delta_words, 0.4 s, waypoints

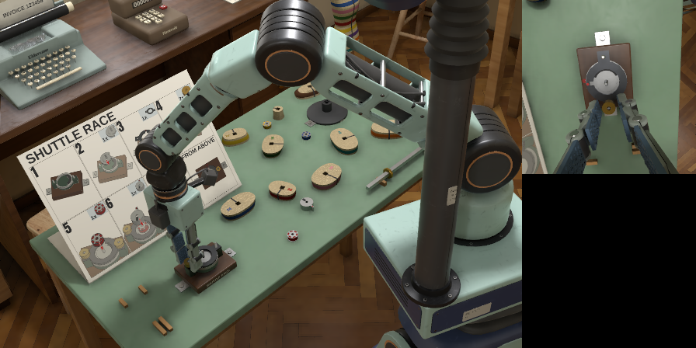R -240 975 907, 1 100 0, 78 0 -63, 27. Base. Camera 1042, -6 65 76, 100 10 0

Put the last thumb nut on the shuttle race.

R up 11 B500500500
